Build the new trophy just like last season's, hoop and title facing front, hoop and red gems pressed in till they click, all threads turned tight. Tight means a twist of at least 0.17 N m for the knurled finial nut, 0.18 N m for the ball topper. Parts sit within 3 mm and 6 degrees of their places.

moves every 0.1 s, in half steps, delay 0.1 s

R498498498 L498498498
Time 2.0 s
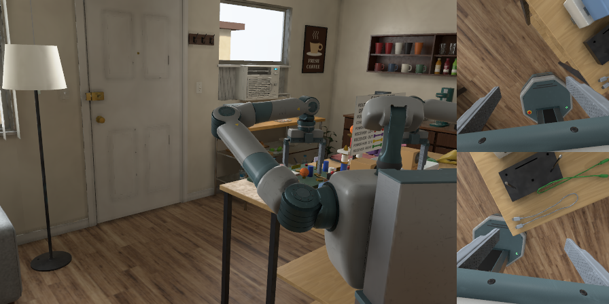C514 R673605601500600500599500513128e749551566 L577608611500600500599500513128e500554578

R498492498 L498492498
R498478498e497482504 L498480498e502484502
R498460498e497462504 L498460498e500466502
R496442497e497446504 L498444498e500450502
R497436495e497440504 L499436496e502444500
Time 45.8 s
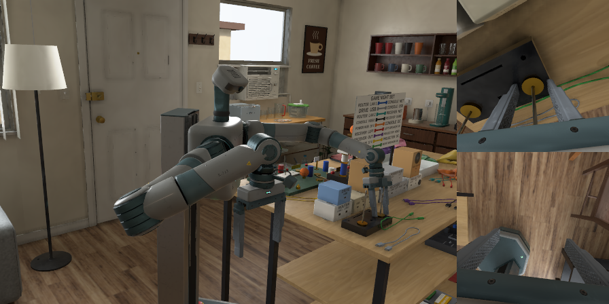C514 R523621480500600500422500437128e448590465 L677667647511596473592500539056e610588725

L500438502
L498406502
L498374502
L495350505
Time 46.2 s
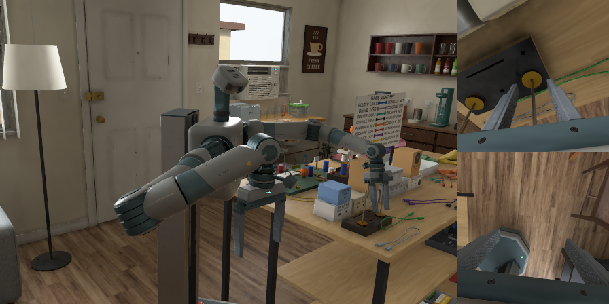C514 R523621480500600500422500437128e448590465 L678659647512596473592500539056e610584726

L482338517e489422514
L464344533500502500478e477424534
L436374562502502502500e460438563
L408414589505500503500e445454587
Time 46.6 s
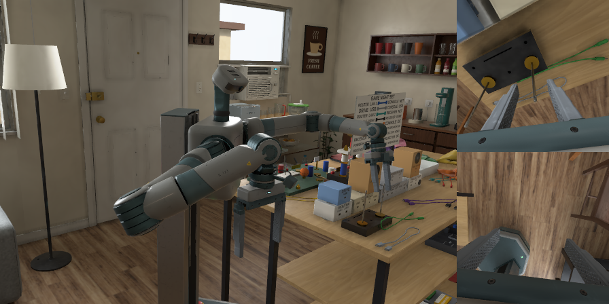C514 R523621479500600500422500437128e447590465 L676635649512596473592499539044e608573729

L389458610507500504500
L379492620507500504500
L376514623507500506500
L375526627507500506500
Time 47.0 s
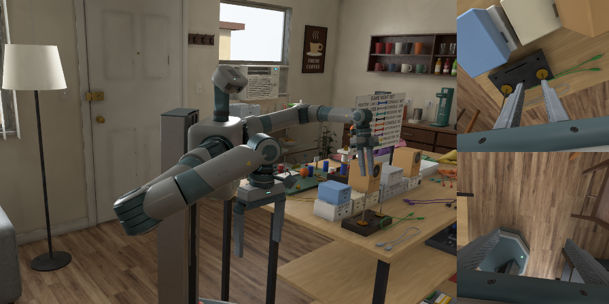C514 R523621480500600500422500437128e448590465 L663624662512596476592499539034e598567745

L379530630507500506500
L384530635507500506500
L393530641507502506500
L402530647507502506500
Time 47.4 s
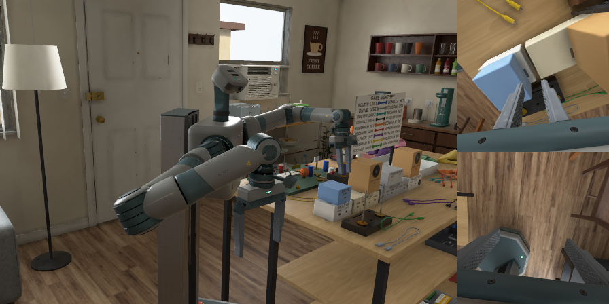C514 R523620480500600500422500437128e448590465 L641628684510597480592499539034e581572764

L413532653507500506500
L422532659507500506500
L433530664507500506500
L441530665507500504500
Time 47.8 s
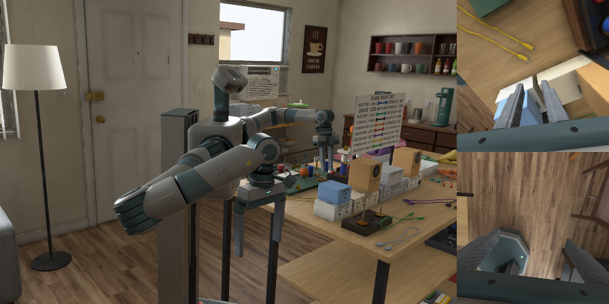C514 R523620480500600500422500437128e448590465 L627633708508598483592499539034e561578778

L451528668507500504500
L458528671509500504500
L464528672509500504500
Re502500502 L464528672509500504500e418524520
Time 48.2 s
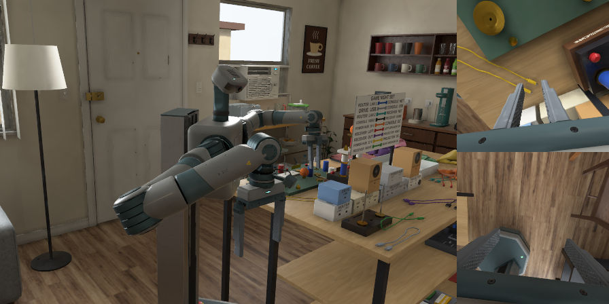C514 R523620480500600500422500437128e448590465 L619638735506599486592500538034e542583785

L466528673507500504500
L467526671508500502500
L467528671508500502500
L466528673510500502500
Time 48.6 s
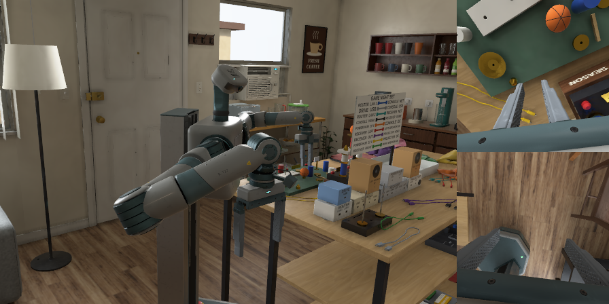C514 R523620480500600500422500437128e448590465 L614643762504599490592500538034e529586788

L466526673509500504500
L466526673509500504500e475508501
L466526673510500502500e487508501
L467526671510500502500e500508500
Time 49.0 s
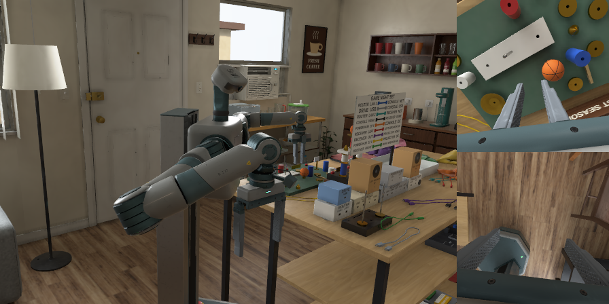C514 R523620480500600500422500437128e448590465 L609647786502600493592500538034e523587789

L466526673510498502500
L467528667510498502500
L472538645
L478548614508500502500
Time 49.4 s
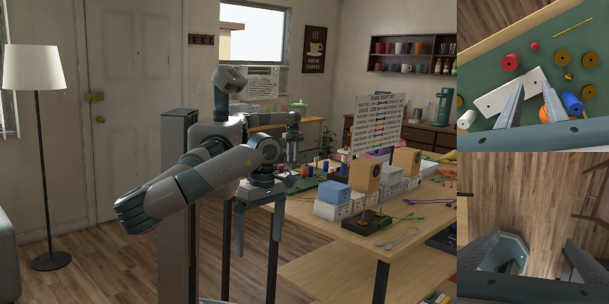C514 R523620480500600499422500437128e448590465 L603652817501600496592501539034e524587789

L487550573
L494544538
L499528514
hold
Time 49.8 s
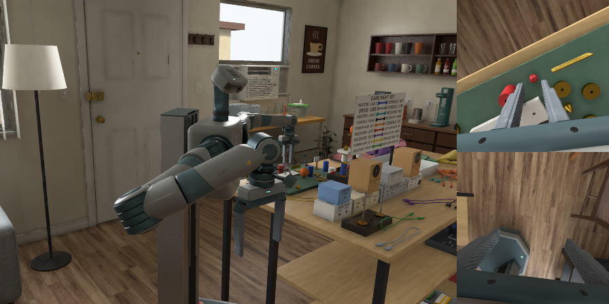C514 R523620480500600499422500437128e448590465 L601660831500600499592501539034e528587788

hold
hold
L498498500
hold
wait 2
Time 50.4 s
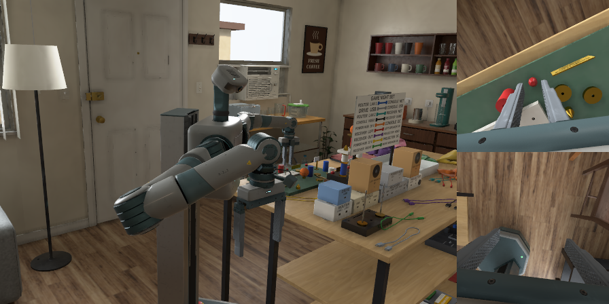C514 R523620480500600499422500437128e448590465 L601662832500600500592500539034e528587788

L498496498
L499496496
hold
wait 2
L498508500
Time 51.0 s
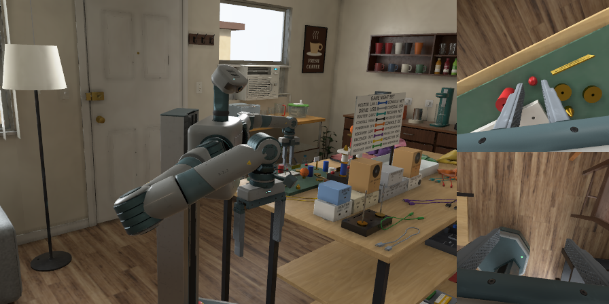C514 R523620480500600499422500437128e448590465 L601662831500600500592500539034e528587788

L498520500
L498538500
L498548500
L498542500
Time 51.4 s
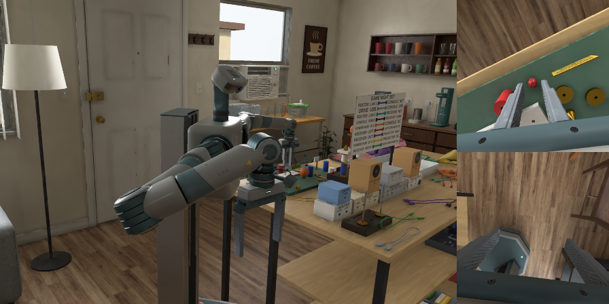C514 R523620480500600499422500437128e448590465 L601666832500600500592500539034e529587788

L498530500
L498516500
hold
hold
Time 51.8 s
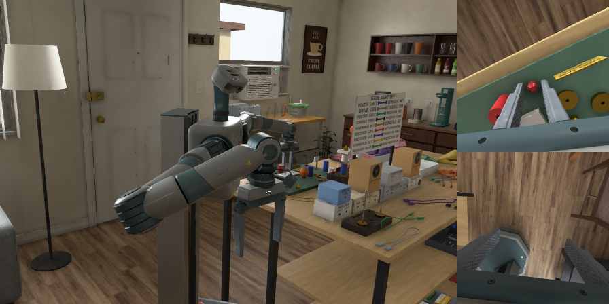C514 R523620480500600499422500437128e448590465 L601671832500600500592500539034e530587788

L498498500500500500477
hold
hold
hold
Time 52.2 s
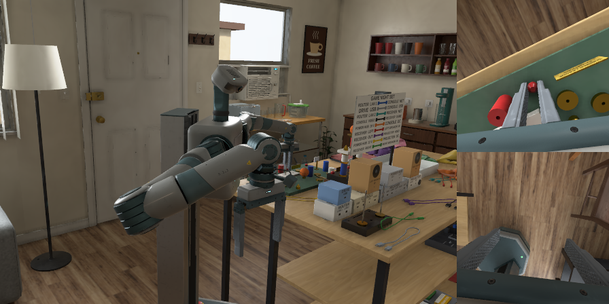C514 R523620480500600499422500437128e448590465 L601671832500600500592500539018e530587788

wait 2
L498486500
L498470498
L499444485
L503424466e473502503
L512424425500498500500e465510503
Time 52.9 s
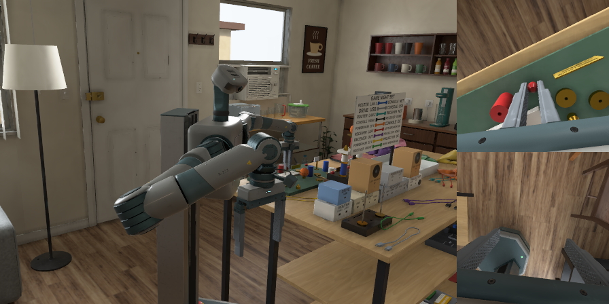C514 R523620480500600499422500437128e448590465 L601669831500600500592500539018e529586788

L518438385500496500500e464508505
L524450356500494500500e471504504
L525458340500494500500e485502501
L526460334498494500500e496500501
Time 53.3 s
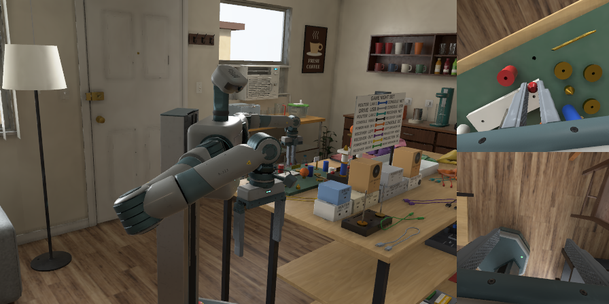C514 R523620480500600499422500437128e448590465 L603658819500600501592499540018e523587789

L527462332498494500500e513496499
L527464330496492501500e525494497
L527462330e540492496
L527462330498494502500
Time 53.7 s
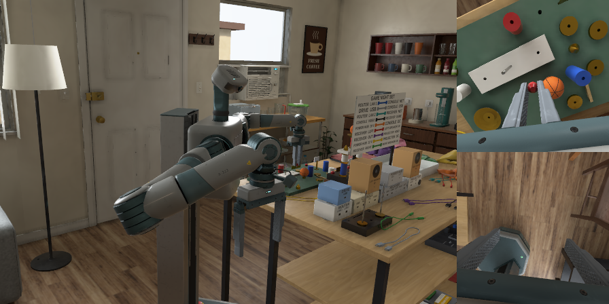C514 R523620480500600499422500437128e448590465 L609651790501600501590499543018e524587789

L525462332498494502500
L525462330498494502500
L525464330498492500500
L525464332
